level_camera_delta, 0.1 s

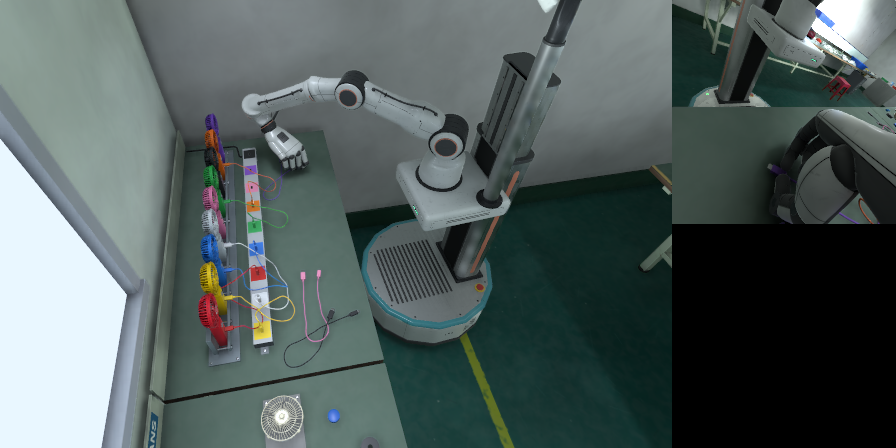R -177 1140 1256, 8 100 2, 78 -5 -62, 0, tips 24 51 154, 26 80 157, 9 62 95, -14 59 85, -31 58 76. Base. Camera 1137, -1 77 64, 100 1 0

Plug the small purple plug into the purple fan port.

R500499500500500500500t501502499i500498499m500500501r500500500l501500500 B500500500
